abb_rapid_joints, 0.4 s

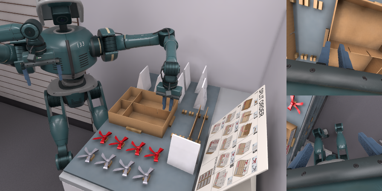R joints 129 39 -93 114 -53 97 -103, 330 -123 307, 0 0 -100, 0 -100 0, 110. L joints 114 65 -118 95 -80 83 -18, 460 386 119, -1 -1 -100, -70 -71 2, 20. Torso joints 333. Base. Camera 1239 -61 778, -77 32 -55, 37 93 1
T_ROB_R: MoveAbsJ [129.3,38.9,-93.3,114.5,-53.3,96.6,-103.1], vmax, fine, tool0;
T_ROB_R: g_MoveTo 110.0;
T_ROB_L: MoveAbsJ [114.1,65.4,-118.3,94.9,-79.8,83.4,-18.2], vmax, fine, tool0;
T_ROB_L: g_MoveTo 19.8;
Set_torso [333.4];
Set_base [0.0,0.0,0.0];

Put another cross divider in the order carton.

T_ROB_R: MoveAbsJ [129.4,38.9,-93.3,114.2,-53.1,96.8,-103.2], vmax, fine, tool0;
T_ROB_L: MoveAbsJ [108.3,54.4,-119.0,63.7,-74.0,82.6,-39.0], vmax, fine, tool0;
Set_torso [331.6];
Set_base [0.1,-0.1,0.0];
